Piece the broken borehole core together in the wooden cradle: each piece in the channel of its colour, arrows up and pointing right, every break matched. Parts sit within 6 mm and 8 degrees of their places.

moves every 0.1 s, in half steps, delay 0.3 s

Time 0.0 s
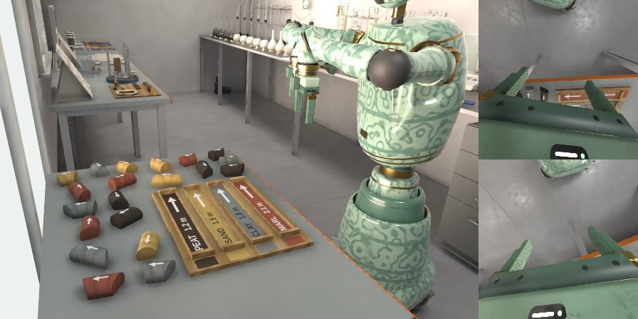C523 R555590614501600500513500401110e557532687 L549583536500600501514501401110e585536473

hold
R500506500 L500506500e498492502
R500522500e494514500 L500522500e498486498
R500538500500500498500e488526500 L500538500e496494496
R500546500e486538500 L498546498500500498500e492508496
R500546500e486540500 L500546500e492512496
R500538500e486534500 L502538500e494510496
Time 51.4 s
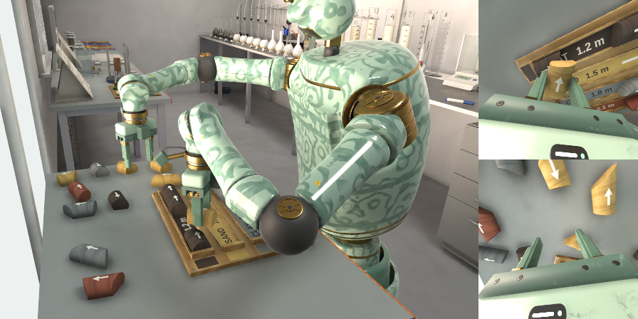C523 R425618516501600500565500576066e472554570 L481615436500600501531500595041e521582378

R464518548502486500500 L534510505500558500500e511510496
R475518534500490502500 L523508505500542500500
R485514521500494502500 L516504503500526498500
R494506511 L508500502500512498500
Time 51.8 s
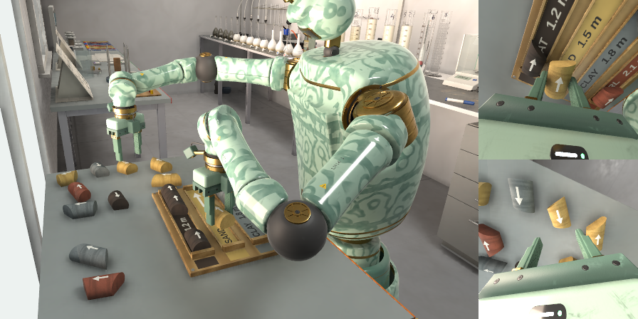C523 R413620531501600500552499586066e472555571 L492617438500600500583500556041e524584376

L502500500500504500500
hold
hold
R501514496 L502514498
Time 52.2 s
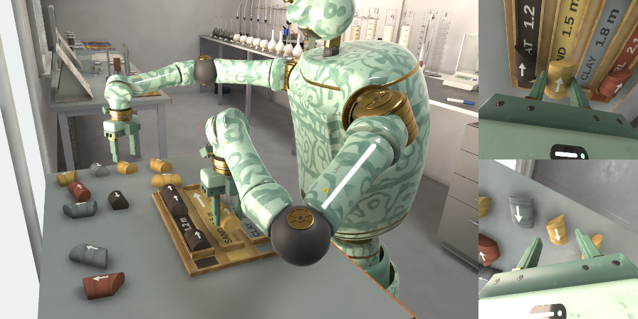C523 R410622535501600500548500588066e472556571 L494618438501600501591499541041e525585376

R501530494502498500500 L501530496
R501536496 L501536494
R502532498 L501532496500500502500
R502524500 L503524496
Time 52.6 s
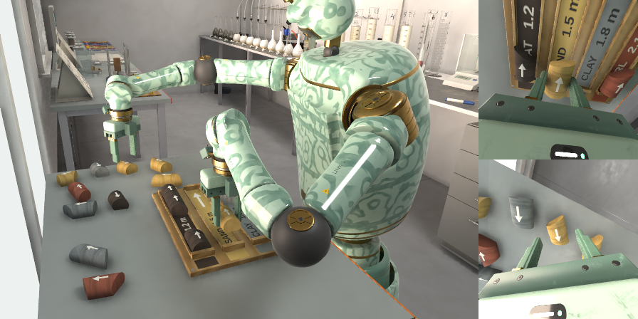C523 R410624535500600500548500588066e472557571 L494620438500600500592499540041e526587376

R502518500 L505516497
R500510500 L502510498
R500504500500500502467 L502506498500500500515
hold
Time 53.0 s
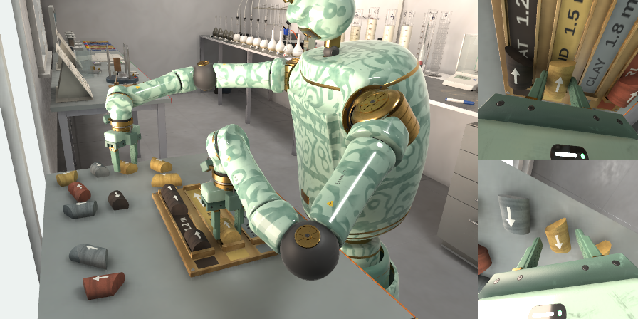C523 R410631534500600501547499588066e471561569 L494627437500600500592500540041e530593377

R502500500 L500500500
hold
R502496500 L500494500
R502478500 L502478500
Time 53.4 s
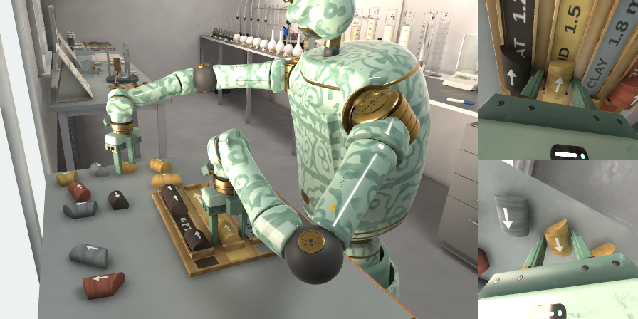C523 R410633534500600501547500588041e472562569 L495629437500600501591500540056e531594377

R502458500 L502458500
R505446497500496500500 L498450498500498500500
R510446490500492498500 L493454494500494500510
R526448473500478500500 L482470488500486500500e489476496
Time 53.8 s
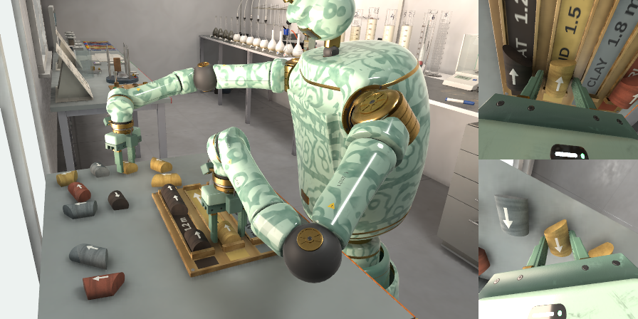C523 R410630534499600501547500588041e472559570 L495625437500600500591500540056e529590376

R542452456500462500500 L470486479498478500500e496490497
R562470435500444500500 L456496468500468500500
R578488418500432500500 L445498462500462500500
R584498409500426498500 L437500458500458500500
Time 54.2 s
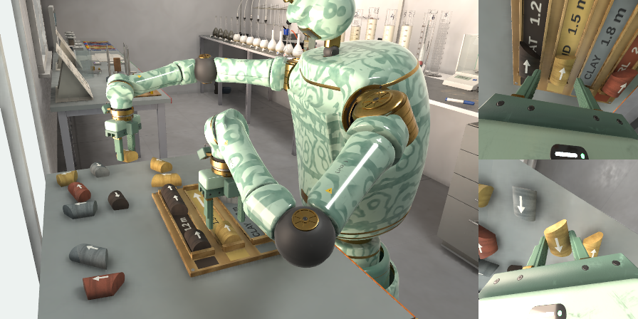C523 R414619530499600501536500593041e472552573 L492617435500600500588500547066e526584374

R586498410500424498500 L436498456500456502500
R586500410500424500500 L438500456498456502500
R586498410500424500500 L439498459498456502500
R586498410500424498500 L437498458500458502500
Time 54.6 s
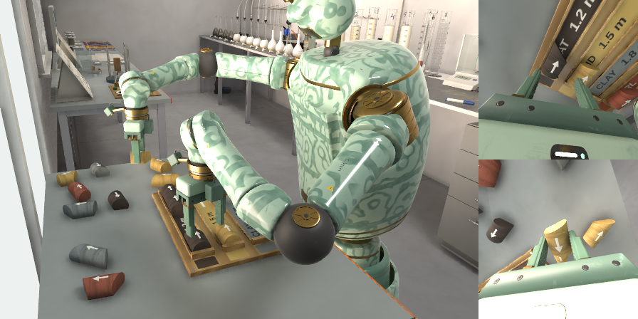C523 R428616515499600501493499600041e472550571 L481617428501600500573499568066e526583374

R586498410498424498500 L437500458500458502500
R586500410498424500500 L437500458498456502500e477500520
R583500413500424500500 L437498458497456504500
R586498412500424500500 L435498458499456504500
